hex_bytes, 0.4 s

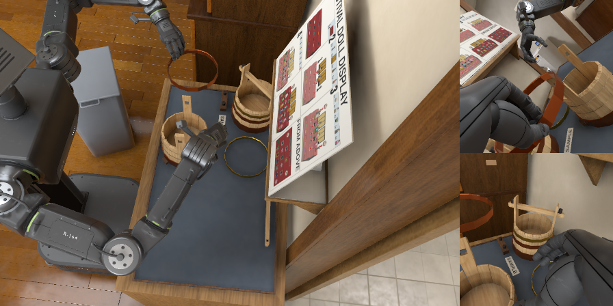R -12 920 542, -34 84 43, 81 4 58, 56, tips 13 5 105, 17 74 105, 4 74 105, -11 74 102, -23 76 91. L -128 945 853, 28 91 -31, -44 40 81, 0, tips 13 -34 104, 16 -46 105, 4 -43 105, -10 -40 102, -23 -41 92. Base. Camera 1183, 6 89 46, 100 -6 0

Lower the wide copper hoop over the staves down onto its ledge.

8008008008008008004B6800800800800800800800800800800800800800800800A2F48583980A8418A0FFF800800800800800800800800800800800800800800800800800800
